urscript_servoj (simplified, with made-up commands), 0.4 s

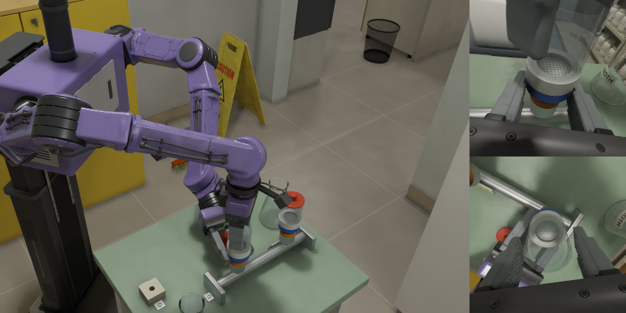R joints 132 26 34 79 111 84 -1, 583 -240 173, 0 -1 -100, 4 -100 1, 63. L joints 104 -12 48 77 -14 35 128, 579 -235 96, 64 -70 -31, -73 -68 1, 52. Torso joints 753. Base. Camera 744 -953 955, -19 76 -62, 96 28 4
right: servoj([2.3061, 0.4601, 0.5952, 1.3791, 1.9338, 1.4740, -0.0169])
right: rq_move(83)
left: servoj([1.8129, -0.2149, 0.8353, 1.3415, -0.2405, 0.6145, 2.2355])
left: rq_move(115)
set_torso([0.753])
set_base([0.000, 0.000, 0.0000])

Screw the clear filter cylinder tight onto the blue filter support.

right: servoj([2.2943, 0.4594, 0.5947, 1.3677, 1.9386, 1.4741, -0.0106])
right: rq_move(129)
left: servoj([1.8054, -0.2253, 0.8286, 1.3220, -0.2218, 0.5918, 2.2354])
left: rq_move(139)
set_base([0.000, 0.000, 0.0001])
